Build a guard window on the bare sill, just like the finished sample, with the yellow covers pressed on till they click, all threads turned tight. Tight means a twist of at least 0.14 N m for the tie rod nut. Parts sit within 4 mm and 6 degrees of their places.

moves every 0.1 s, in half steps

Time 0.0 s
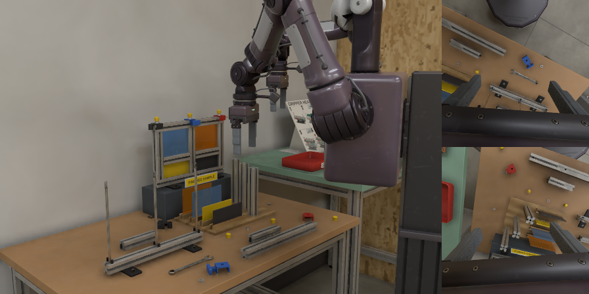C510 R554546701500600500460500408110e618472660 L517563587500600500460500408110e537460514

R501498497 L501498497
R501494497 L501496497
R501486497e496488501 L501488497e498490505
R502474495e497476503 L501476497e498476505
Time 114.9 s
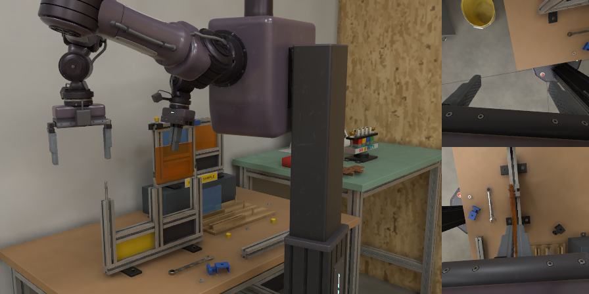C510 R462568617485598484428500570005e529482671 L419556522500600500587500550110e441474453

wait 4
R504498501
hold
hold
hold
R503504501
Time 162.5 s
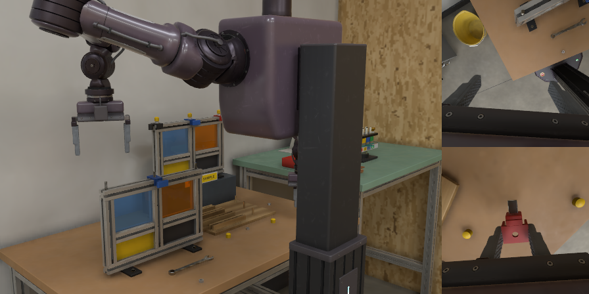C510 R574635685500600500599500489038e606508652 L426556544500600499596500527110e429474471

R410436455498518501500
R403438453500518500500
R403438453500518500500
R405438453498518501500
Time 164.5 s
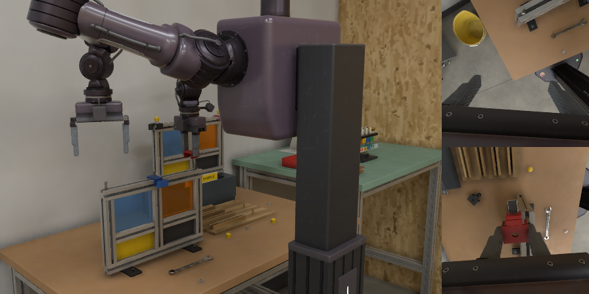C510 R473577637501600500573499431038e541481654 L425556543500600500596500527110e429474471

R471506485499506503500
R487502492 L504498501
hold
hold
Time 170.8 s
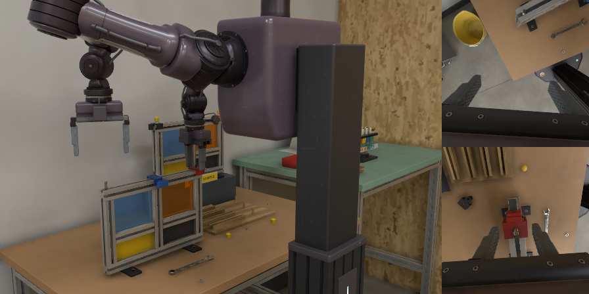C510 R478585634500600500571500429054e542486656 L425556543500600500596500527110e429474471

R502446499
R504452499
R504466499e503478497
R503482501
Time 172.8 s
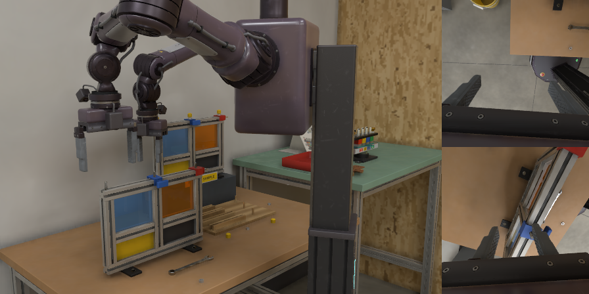C510 R443576612500600500596500471054e492480662 L438556507500600500573500569110e475474446

B501497511
hold
hold
R503516522500484500505 B500500500
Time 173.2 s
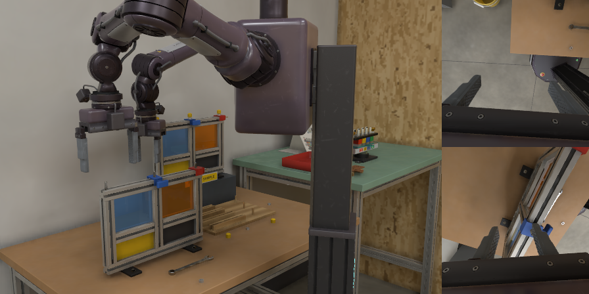C510 R442576612500600500596500474054e490480662 L439556507500600500572500569110e477474445

R503538546500466500500
R505560568498452501500
R505574583499438503500
R507580587501432502500
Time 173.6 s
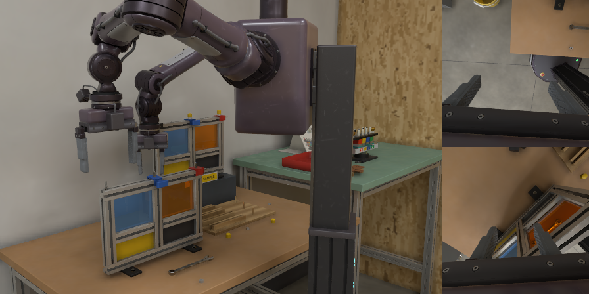C510 R443591628500600500599500514059e494485667 L439556507500600500572500569110e477474445

R505580587501432502500e513536519
R507580587500432500500e516552522
R507582587501430502500e519558523
R506582589499430503500e519560517
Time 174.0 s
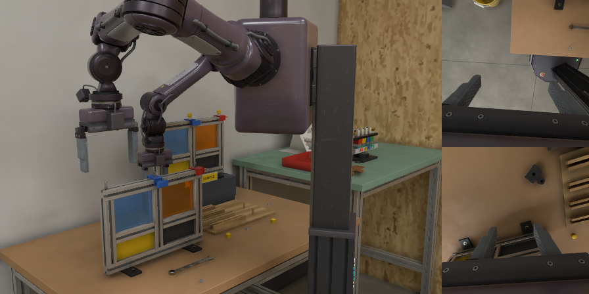C510 R443609647500600500578500562059e498495672 L439556507500600500572500569110e477474445

R506582589499430503500e510558509
R507582587501430502500e507558502
R505580583501432502500e500558494
R504580566501438502500e495558485
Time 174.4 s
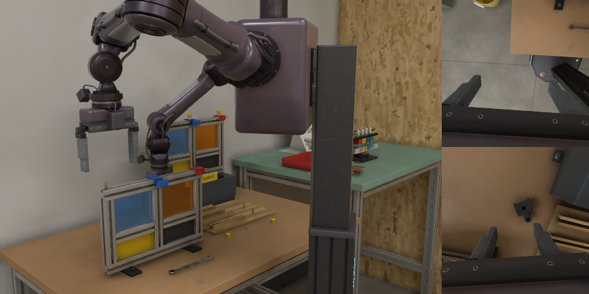C510 R444628666500600500537500593059e500507673 L439556507500600500572500569110e477474445

R503572546501446502500e488556479
R503558522501464502500e488550479
R502542506501482502500
R502522499
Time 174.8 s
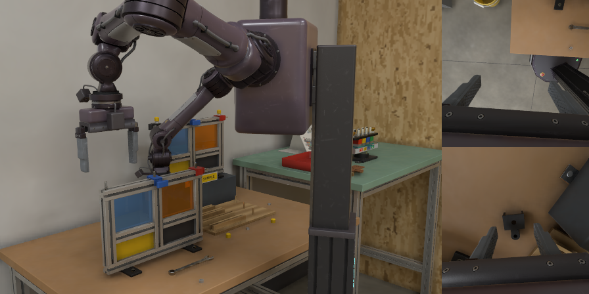C510 R444641670500600500514500599059e499517669 L439556507500600500572500569110e477474445

hold
R500498500500500500500
hold
hold
hold
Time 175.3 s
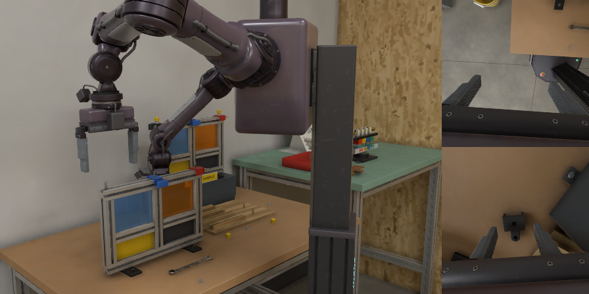C510 R444641670500600500514500599059e498518668 L439556507500600500572500569110e477474445

hold
R503498497
hold
hold
hold
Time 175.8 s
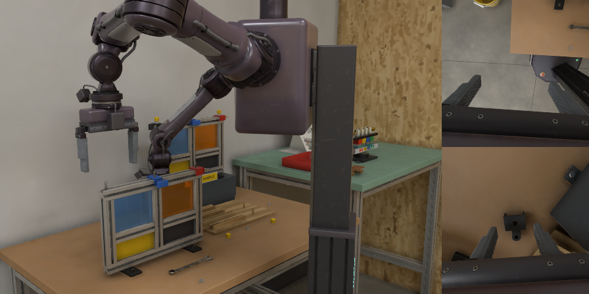C510 R444641670500600500514500599059e498518669 L439556507500600500572500569110e477474445

R499520498
R497540499
R499542498
R502532499
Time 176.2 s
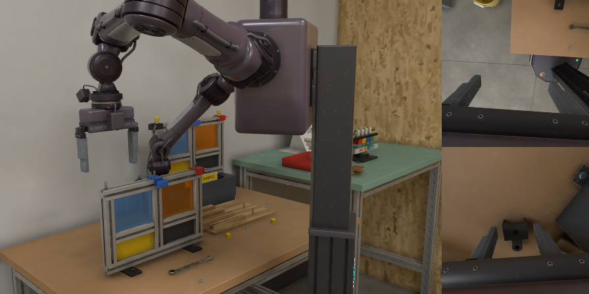C510 R443649670500600500514500599059e496524664 L439556507500600500572500569110e477474445

R504518499501498502500
hold
hold
R502496499500500500460
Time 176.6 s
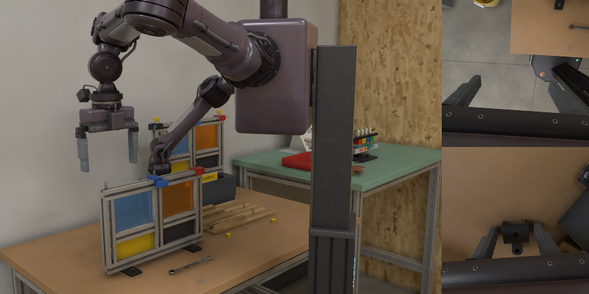C510 R444650670500600500513500599059e496525663 L439556507500600500572500569110e477474445

R500498500500500500460
R500498500500500500460
R504500499500500500460
R504498501500500500460
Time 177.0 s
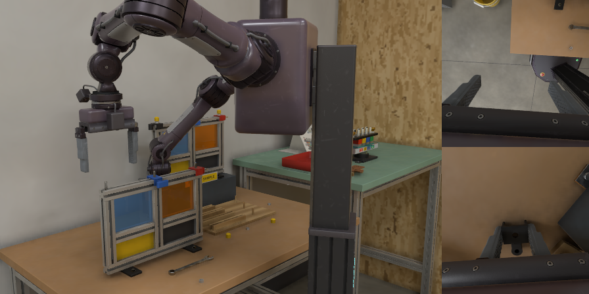C510 R443650670500600500513500599039e496526663 L439556507500600500572500569110e477474445

R504498501500500500490
R502498499500500500490
R502498499500500500490
hold
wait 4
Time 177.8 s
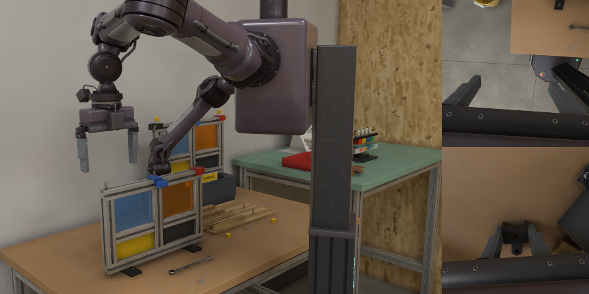C510 R444650670500600500513500599038e496526663 L439556507500600500572500569110e477474445

R501478497500506500500
R500454494500514500500
R494434477500530500500
R489422451500544500500
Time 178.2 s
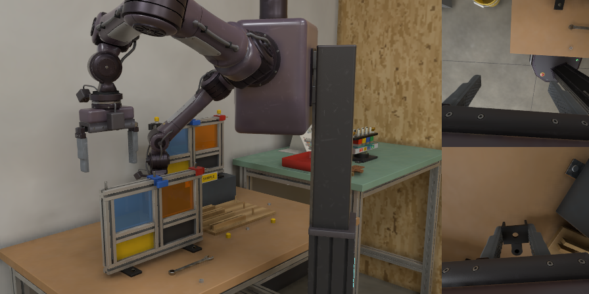C510 R442639666500600500530500595038e498520668 L439556507500600500572500569110e477474445

R482420430500552500500
R475422416500556500500
R473424410499558498500
R475426409499558498500
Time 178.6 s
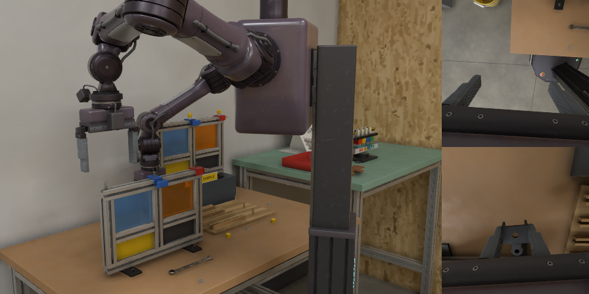C510 R437622647500600500567500574038e497514669 L439556507500600500572500569110e477474445

R475426409500558500500e471482478
R475426411500558500500
R475426411499556498500
R475426411499558498500
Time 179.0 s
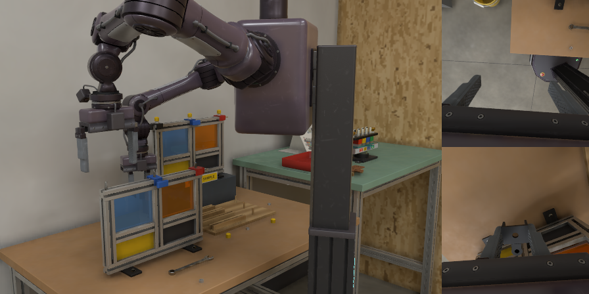C510 R431606627500600500592500538038e491511664 L439556507500600500572500569110e477475445

R475426411500558500500e454462453
R475426411500558500500e449438444
R474424412499558498500e450428435 Le495496504
R475426411499558498500e455424427
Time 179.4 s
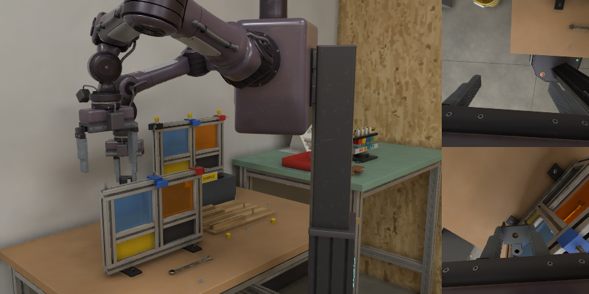C510 R425589607500600500600500494038e481499653 L439556507500600500572500569110e477474445

R475428411500558500500e464424421
R475436409500556500500e469436411
R473454405500556500500e472466406
R473476405498554501500e475490403
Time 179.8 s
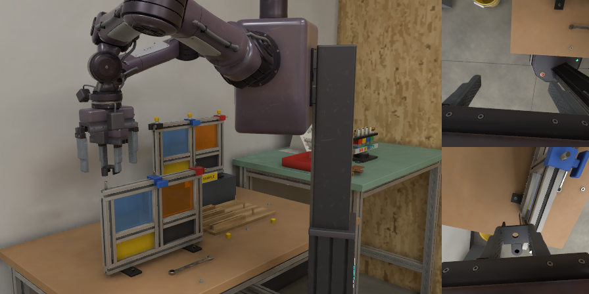C510 R419578589500600500590500457038e474485634 L439556507500600500572500569110e477474445

R476492417498544501500e482502413
R480496435500534500500e488512424
R488500453500526500500e493514437
R495502468499518503500
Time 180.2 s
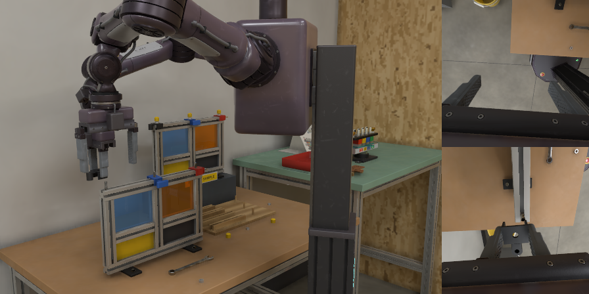C510 R414577572500600500574500433038e471487617 L439556506501600500572500569110e477474445

R499500484499508503500
hold
R503498503500500500500
hold
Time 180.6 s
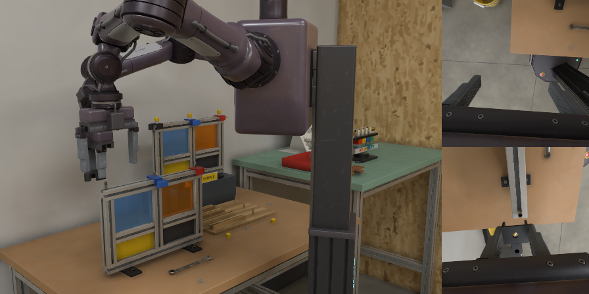C510 R414577571500600500572500431038e471487615 L439556507500600500572500569110e477474445

R505500502
R517500505
R526500508
R525502510
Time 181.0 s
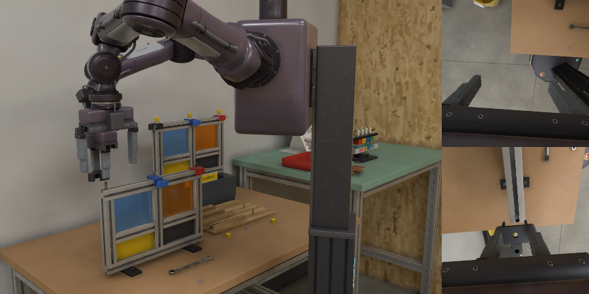C510 R417578572499600500572500431038e471487619 L439556506500600500572500569110e477475445

R520506508500502500500
R515520506
R510532503
R507532502
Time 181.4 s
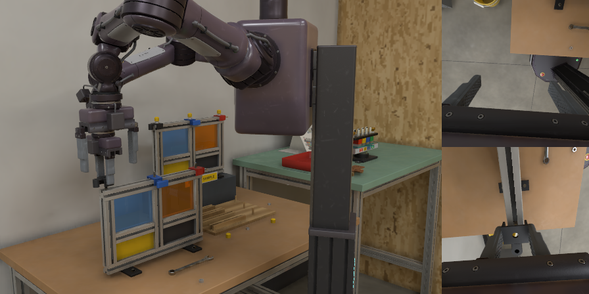C510 R419583573500600500572500430038e471489621 L439556507500600500572500569110e477475445

R504522501
R503510501
hold
hold
hold
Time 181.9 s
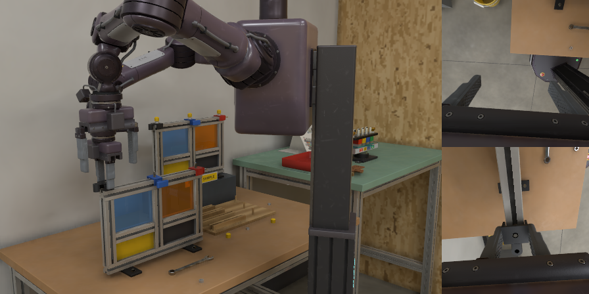C510 R419586573500600500572500430038e471491621 L439556507500600500572500569110e477475445

hold
hold
R503498503
R504498505
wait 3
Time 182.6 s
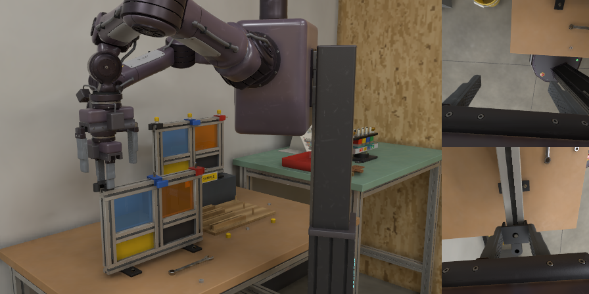C510 R419585573500600500572500430038e471491621 L439556507500600500572500569110e477475445

R503508501
R504518501
R504526501
R503532503
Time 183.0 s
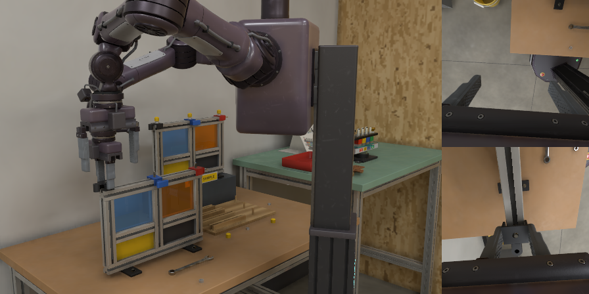C510 R419586573500600499572499430038e471492620 L439556507500600500572500569110e476474445

R503534503
hold
hold
R505530502
R506526504
